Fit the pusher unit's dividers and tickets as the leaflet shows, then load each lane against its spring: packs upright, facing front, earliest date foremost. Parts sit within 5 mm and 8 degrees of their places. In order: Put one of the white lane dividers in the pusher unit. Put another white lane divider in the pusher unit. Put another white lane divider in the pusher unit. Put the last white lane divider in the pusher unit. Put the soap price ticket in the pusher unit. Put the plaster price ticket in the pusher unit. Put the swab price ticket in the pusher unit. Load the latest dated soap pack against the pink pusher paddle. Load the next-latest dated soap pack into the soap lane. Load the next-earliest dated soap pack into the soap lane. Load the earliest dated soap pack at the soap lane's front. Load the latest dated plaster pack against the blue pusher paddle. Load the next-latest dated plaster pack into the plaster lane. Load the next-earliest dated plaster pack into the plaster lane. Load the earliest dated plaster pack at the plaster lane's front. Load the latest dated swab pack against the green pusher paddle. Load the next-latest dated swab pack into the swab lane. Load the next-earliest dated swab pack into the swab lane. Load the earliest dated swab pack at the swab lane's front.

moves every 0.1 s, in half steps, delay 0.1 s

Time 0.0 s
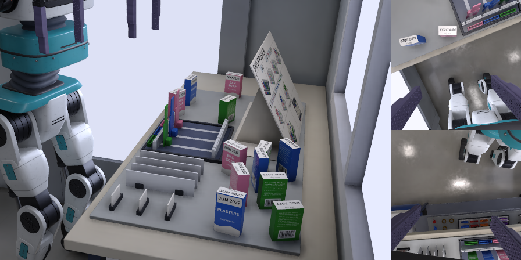C525 R419587558500600500545500589128e364532508 L467591623500600500455500411128e488536694

hold
B500500497
B500500489
B500500479
B500500468
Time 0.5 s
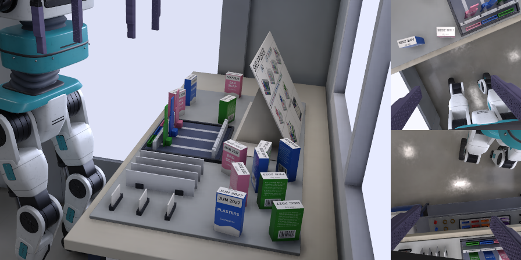C525 R417587557500600500547500588128e362532509 L467591621500600500453500412128e489536692

R498500499 B499500459
L499500498 B499500450
R498500499 B499500442
B500500436
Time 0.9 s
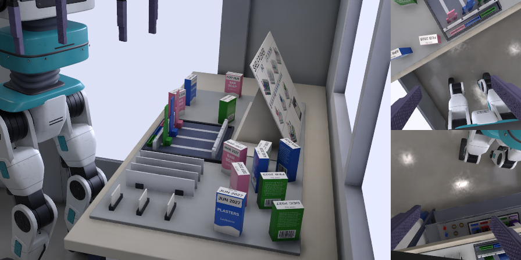C525 R405587552500600500559500581128e345532512 L463591608500600500441500419128e494536678

B500500431
B499500427
B499500424
B499500423
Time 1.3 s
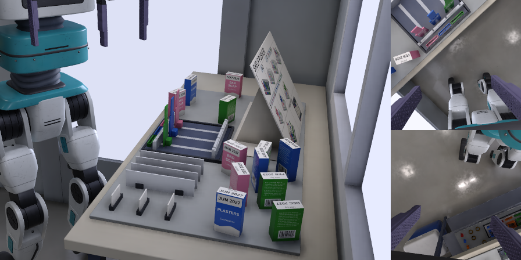C525 R385587548500600500575500566128e318532521 L454591590500600500425500434128e499536652

B499500423
R500500500 B499500425
B500500429
B500500434
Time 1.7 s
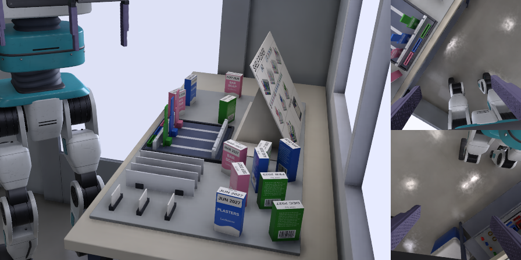C525 R362587549500600500588500547128e291532539 L439591573500600500412500453128e498536623

B499500440
B499500447
B499500455
B500500464
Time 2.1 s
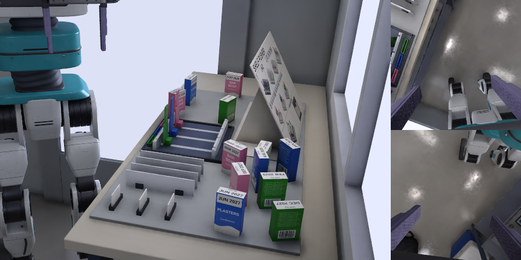C525 R344587554500600500596500529128e270532560 L425591563500600500404500472128e491536596

B500500474
L502500501 B500500485
R502500499 B501500494
L502500501 B509500498
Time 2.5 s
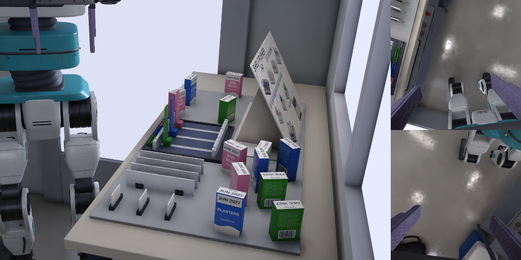C525 R340587555500600500597500523128e266532566 L420591560500600500403500477128e488536590

B522500497
B537500494
B548500492
B555500491
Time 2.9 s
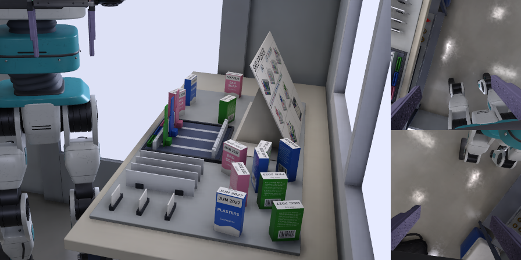C525 R342587541500600500598500522128e269532553 L423591545500600500402500478128e491536574

R500500500 B557500491
B555499491
B549499492
B539500494
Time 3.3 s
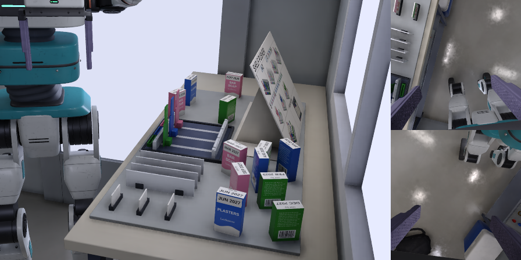C525 R344587520500600500598500519128e271532537 L425591522500600500402500481128e494536553

B526500496
R501498504 B511500498
B502500502
B500500510
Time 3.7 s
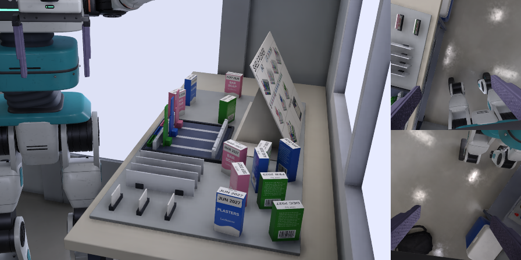C525 R345587511500600500598500518128e273532526 L426591512500600501402500482128e495536539

B502500519
B505500527
B507500534
L502500501 B508500541
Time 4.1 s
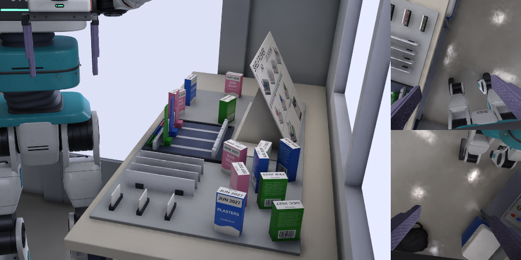C525 R351587508500600500597500525128e277532519 L432591514500600500403500475128e498536544

R502500501 B509501548
B510501554
R502500499 B512500560
B512500565
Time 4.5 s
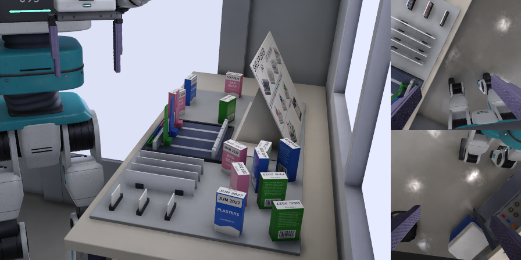C525 R367587500500600500592500540128e290532500 L446591518500600500408500460128e506536558

L500500500 B513501570
B514501574
B514501576
B514501578
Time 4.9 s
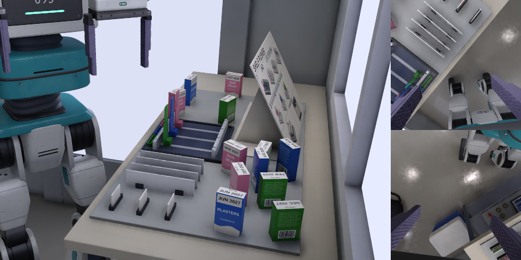C525 R394587491500600500579500561128e323532471 L465591530500600500421500439128e514536585

B514501580
B515501580
B515501579
B514501578
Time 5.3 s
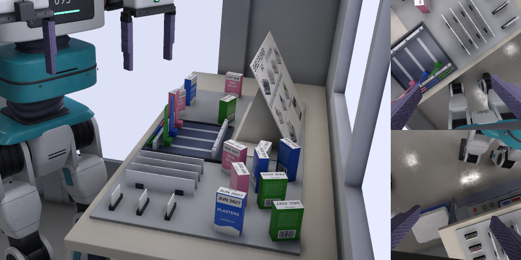C525 R421587491500600500561500579128e357532453 L481591545500600500439500421128e515536611

B514501576
B514501573
B513501569
B512501565
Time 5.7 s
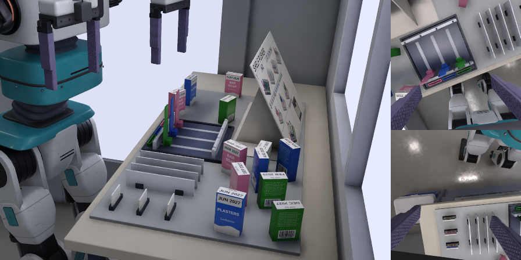C525 R446587496500600500542500591128e393532445 L492591563500600500458500409128e510536635

B511501560
B509501554
B508500547
B508500541
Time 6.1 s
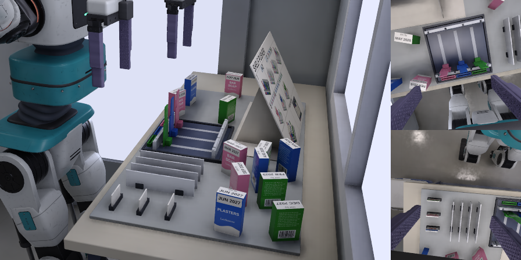C525 R462587503500600500527500596128e414532444 L497591576500600500473500404128e504536648

B507500534
B505500525
R498500499 B503500517
L499500498 B501500510
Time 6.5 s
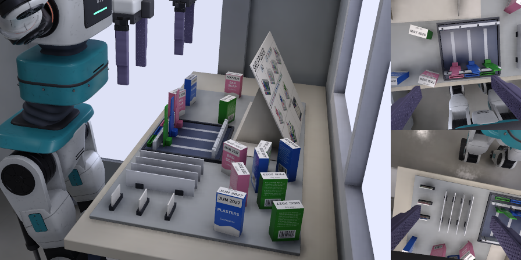C525 R472587508500600500518500598128e431532445 L499591584500600500482500402128e499536658

hold
hold
hold
hold
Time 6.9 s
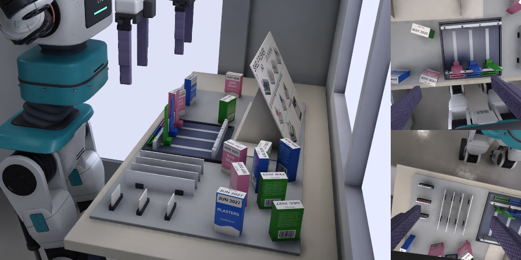C525 R472587509500600500517500599128e434532445 L499591585500600500483500401128e498536659

R510524507500502500460 L515510526500502500460
R523550515500502500460 L532522554500506500460
R535572523500502500460 L546534577500508500460
R542588525500504500500e547516516 L554540592500508500500
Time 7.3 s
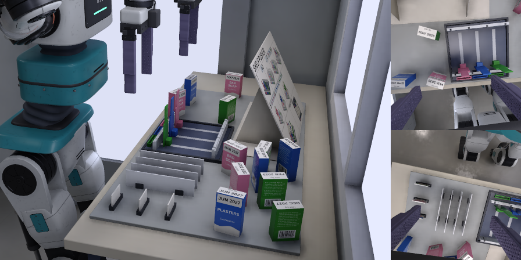C525 R477597512500600500518500598124e439534447 L505596595500600500480500402119e495541668

R544596526500504500460e554518523 L558542597500508500460
R546596528501504498460 L560540600501510498460
R546594528501506498460 L558542599502510499462
R542590525501506498460 L558542597502510499500
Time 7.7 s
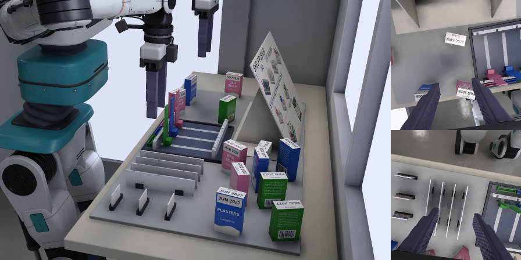C525 R485616517499600500521500598053e449538450 L517604614500600499473499404048e488548681

R533572521501502498478 L558542597501510498500e463518539
R524550516501502498500 L558540597501510498500
R514526508 L558540597501510498500
L558542599502510499500
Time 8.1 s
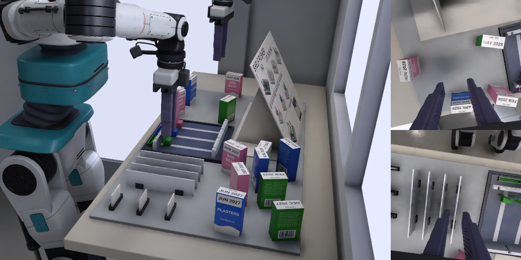C525 R492630521499600500523501597022e459544456 L531613636500600499466499406042e480553690

L558540597502510499500
L556538592501508498500
L546532575501506498500
L532522552501506498500
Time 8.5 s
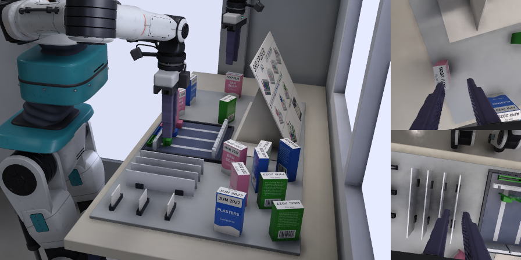C525 R492631521500600500523500597022e459545456 L544623659499600500460499409042e478558693

L520510525
hold
hold
hold
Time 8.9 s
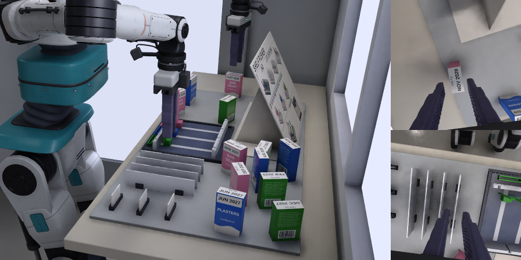C525 R492630521500600500523500597022e459545456 L547625662500600500458500409042e478559693

hold
hold
R504526499
R511552497e511518505
R511566497e514524508 L500500500e502492501
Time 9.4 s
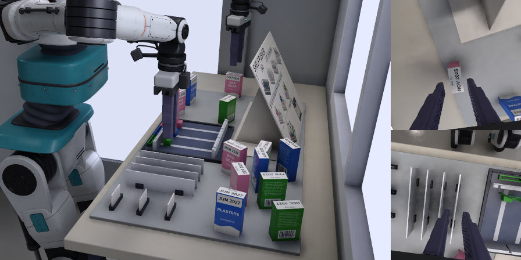C525 R493633521500600500524500597022e460546456 L547624662500600500458500409042e478559693

R509566498
R504560499
R502548499
R500526500
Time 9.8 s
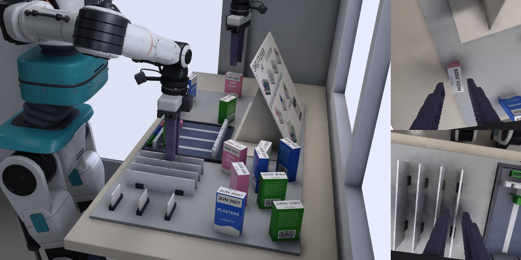C525 R495647520500600500523500597022e463552458 L547624662500600500458500409042e478558693

R500508500
hold
R500500500500498500478
R500498500
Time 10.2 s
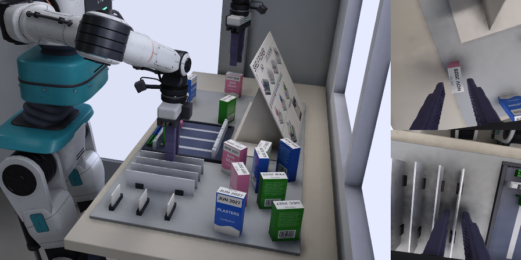C525 R495651520500600500523500597022e463554458 L547624662500600500458500409042e478558693

hold
hold
hold
hold
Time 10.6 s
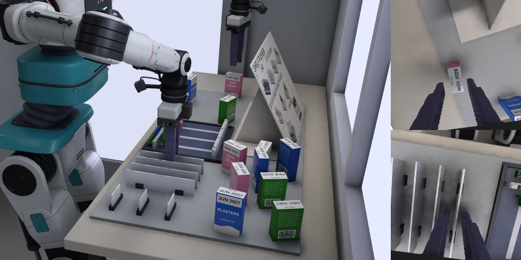C525 R495650520500600500523500597022e463554458 L547624662500600500458500409042e478558693

hold
hold
hold
hold
R500470500
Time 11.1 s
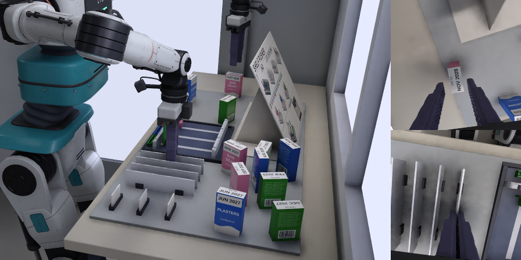C525 R495650520500600500523500597002e463554458 L547624662500600500458500409042e478558693

R502434501
R508406502
R518398503e489446501
R546422508
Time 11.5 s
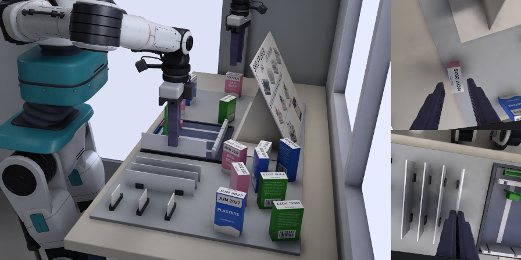C525 R496634520500600500523500597002e461548457 L547624662500600500458500409042e478558693

R570456517501500502500
R572484537
R560498558499500502500
R545500587
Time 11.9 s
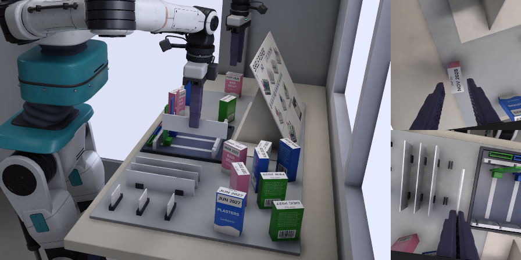C525 R511626528497600500523500597002e470544468 L547624662500600500458500409042e478557693

R533500610500500500500
R526502621502502501500e549502601
R526500621
R526500621502500501500
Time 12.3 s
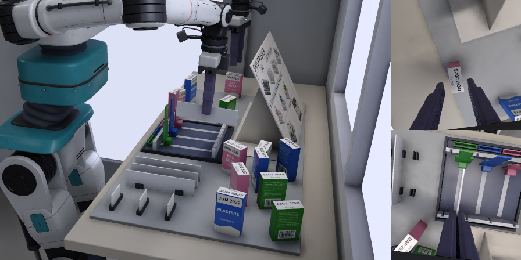C525 R518626550496600500523501597002e479544485 L547624662500600500458500409042e478558693

R526500621
R525500618502500501500
R521500611502500501500
R497500585
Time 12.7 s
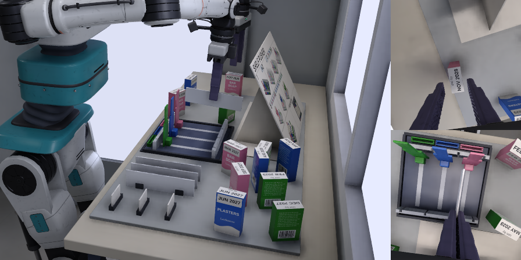C525 R523626577494600501523501597002e486548511 L547624662500600500458500409042e478558693

R470504558
R452516534502500501500
R449534516
R469550505
